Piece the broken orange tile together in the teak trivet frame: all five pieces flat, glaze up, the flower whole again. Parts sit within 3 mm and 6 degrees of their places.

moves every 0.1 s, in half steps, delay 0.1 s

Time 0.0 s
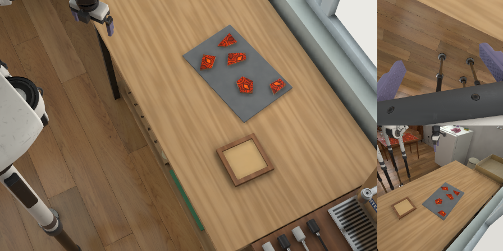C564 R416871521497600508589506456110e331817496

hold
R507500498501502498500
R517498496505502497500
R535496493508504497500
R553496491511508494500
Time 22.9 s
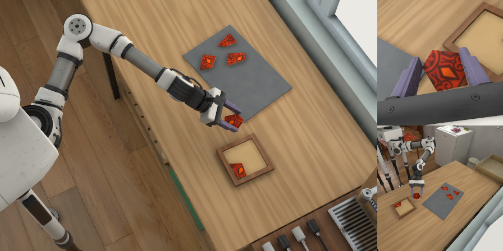C564 R531911454577561480475500403056e408860508

R493500459500538500500
R493504459500538500500
R492504458500540500500
R492504461500540500500
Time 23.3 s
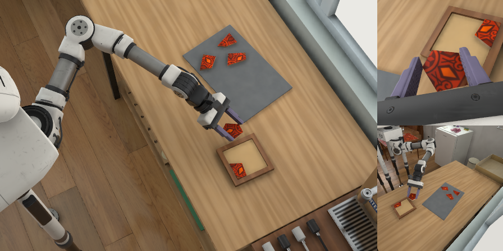C564 R530911445568561460449500414056e410863509

R490506462500538500500
R490508462500538500500
R493508462500538500500
R493510465500538500500
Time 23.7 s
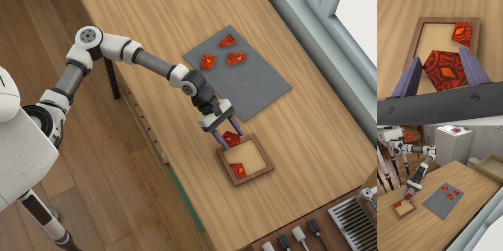C564 R528912436552561440424500435056e416881509

R494512468500536500500
R495514472500534500500
R497518479500528500500
R498518485500520500500
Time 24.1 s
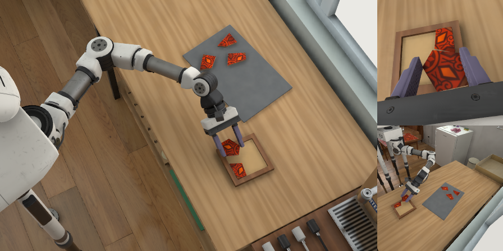C564 R527915430537560429411500454056e422888506

R497518492500512500500
R500516497500506500500
hold
R500502500
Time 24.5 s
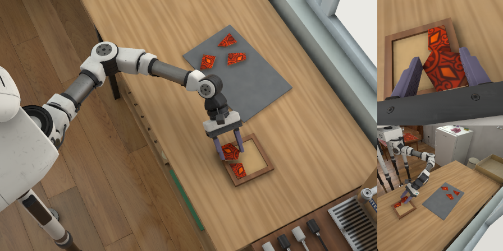C564 R527918429531560426408500461056e425892504

hold
hold
R513502498
R524502494
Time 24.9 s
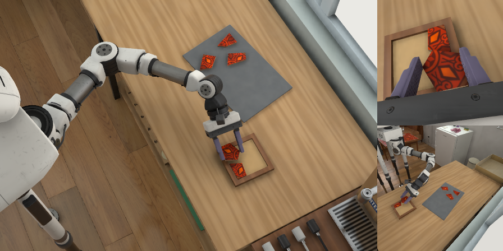C564 R527918429531560427408500461056e425892504

R521504494
R514506496
R506508500
R503510500
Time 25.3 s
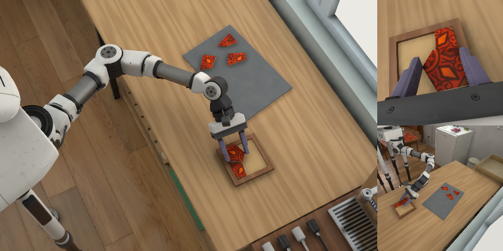C564 R531920428531560427408500461056e429893502

R500508500
R498506499
R496506499
R494504500
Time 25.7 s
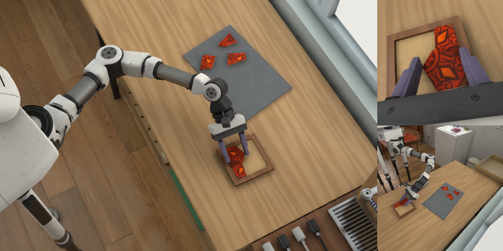C564 R531921428531560427408500461056e429894501

hold
R497500500
hold
hold
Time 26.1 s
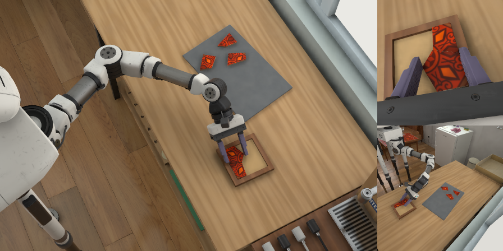C564 R530922428531560427408500461056e428894502

R500502500500500500510
R500502500500500500507
hold
hold
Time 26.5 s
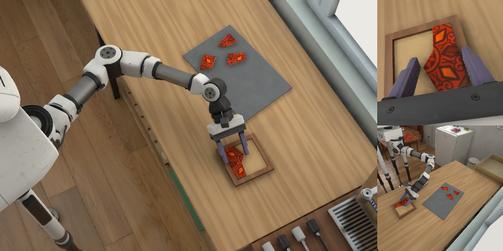C564 R530922428531560426408500461066e428894502

hold
hold
hold
hold
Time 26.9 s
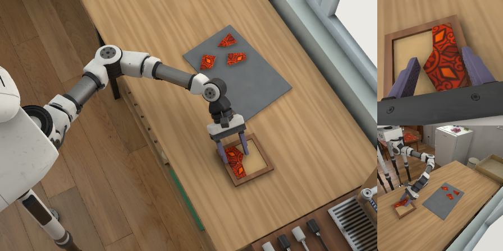C564 R530922428531560426408500461063e428894502

hold
R500490500
R500478503500496500500
R501466511500488500500
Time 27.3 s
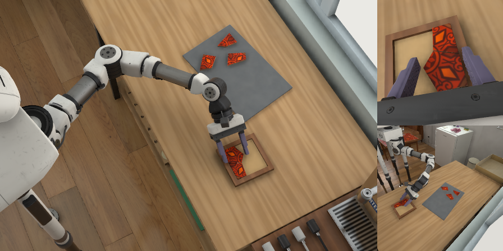C564 R530920428531560427408500461063e428894502

R500464524500480500500
R501468538500472500500
R501476551500466500500
R501480559500464500500
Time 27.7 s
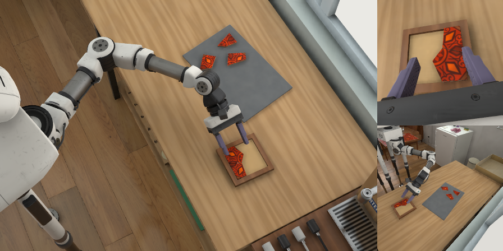C564 R530913434543560433416500446063e423888505

R502484565500462500500
R502490568500462500500
R500492569500464500500
R501492572500464500500
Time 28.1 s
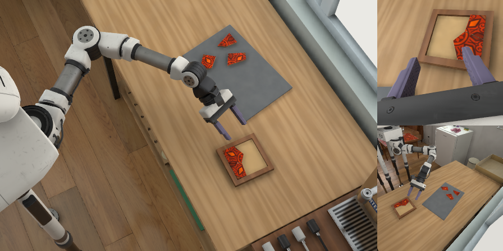C564 R530910448560560448434500425063e412879510

R501492575501462498497
R499496577501462498500
R501496578500464500500
R502496579498464499500
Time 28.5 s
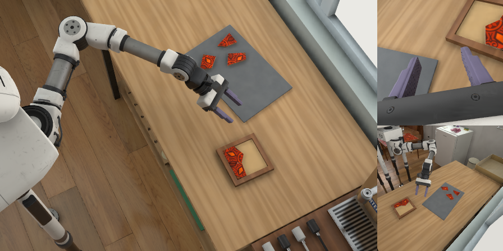C564 R530909464572560466458500409060e403868512

R501498581500462500500
R500500579500462500500e484454491
R500500582500462500500e483490501
R501500584500462500500e488508505
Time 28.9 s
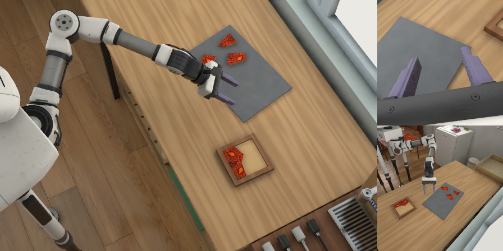C564 R530909482579560487484500401060e398857510

R501500584500462500500e493504502
R500500582500462500500e497500500
R500502582500462500500
R501504581500462500500
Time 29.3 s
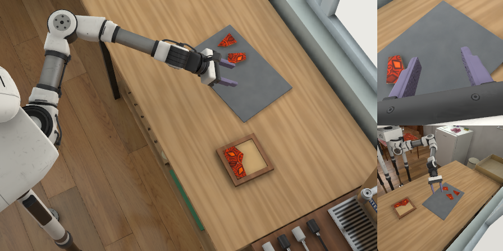C564 R530909500579560510512500401060e396858511

R501504581500462500500
R501504581501462498500
R501504578501464498500
R501506575500464500500e525504495
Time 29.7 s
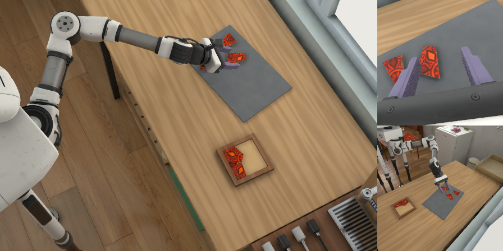C564 R530910517574560532539500408060e398861511

R501508575502462501500
R501510572502462501500
R500512567500462500500
R500516561500464500500
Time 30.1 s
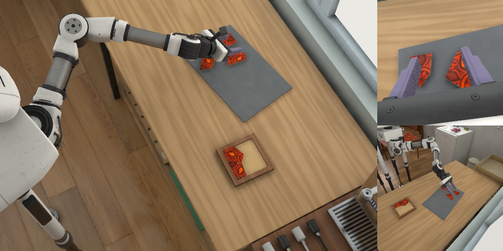C564 R530912534562560551563500423060e404863510

R499518555501468498500
R500522543501474498500
R501526530500478500500
R500522516
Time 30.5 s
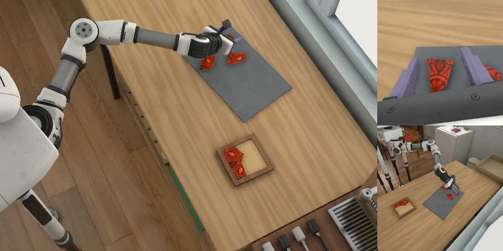C564 R529916544550560563579500438060e411866509

R500516506502494501500
R499508502
R501504498500500500500
hold
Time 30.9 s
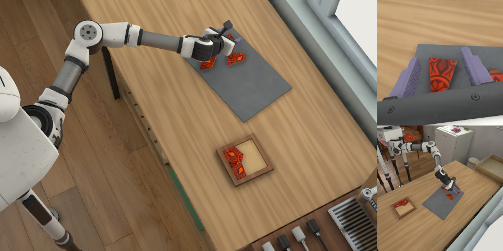C564 R529919546546560566582500442060e414869508

hold
R503506503
R506514505
R506518505
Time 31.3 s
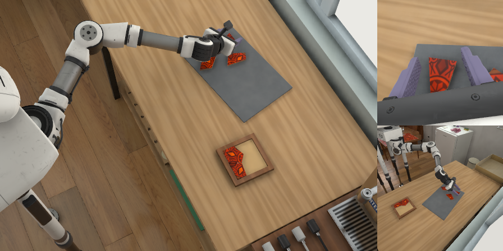C564 R530920546546560565581500442060e414869508

R503514503
R500510503
R499508502
hold
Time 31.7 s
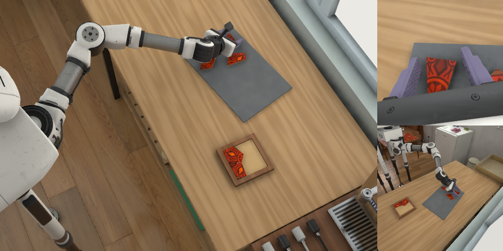C564 R530923547547560565581500442060e415871508

R500502500
R500500500500500500478
hold
hold
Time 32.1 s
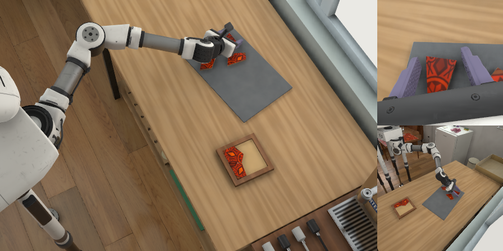C564 R530923547547560565581500442060e415871508

hold
hold
hold
hold
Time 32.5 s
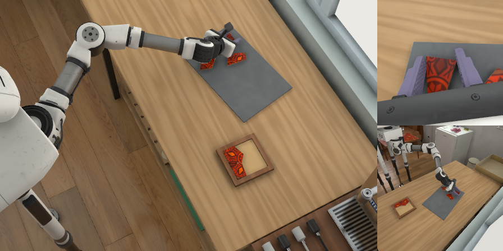C564 R530923547547560565581500442044e415871508

hold
R501488498500502500492
R501476496500504500500
R500466484500510500500e486472501
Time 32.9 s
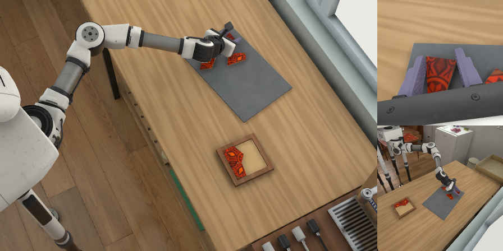C564 R531922546547560565581500441044e415871508

R502460470500520500500
R505462451500528500500
R507470434500534500500
R510480421500536500500
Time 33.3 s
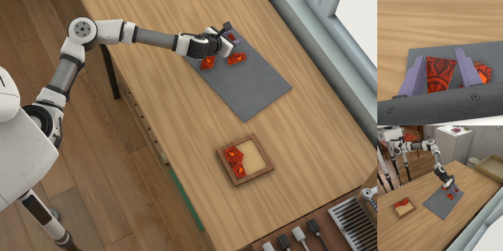C564 R531914538557560557570500429044e410865509

R510486416500538500500
R510490410500538500500
R509492407500538500500e486486501
R510492403500538500500e490486499
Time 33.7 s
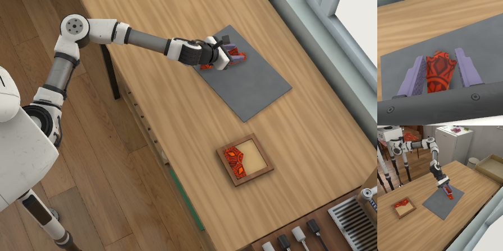C564 R534911519571559539548501412044e405863510

R510494400499538502500e496490499
R512496399499538502500e503492497
R512498399500538500500e507490495
R511500396500538500500e514492493
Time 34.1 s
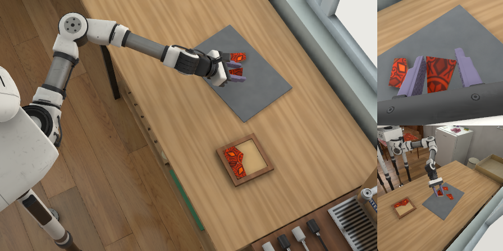C564 R536910498578560517521501402044e404860510

R510500394500538500500e517492493
R510500394500538500500e521494492
R510500394500538500500e526492488
R511502396499538502500
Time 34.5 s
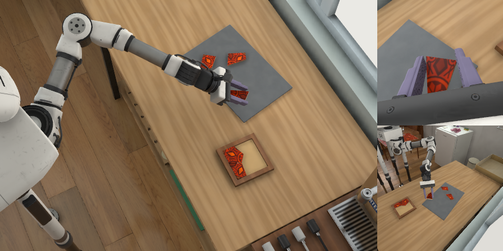C564 R539910475580560495493501400044e408859508

R511502396499536502500
R512504399500536500500
R509506402500538500500
R509506404498538499500
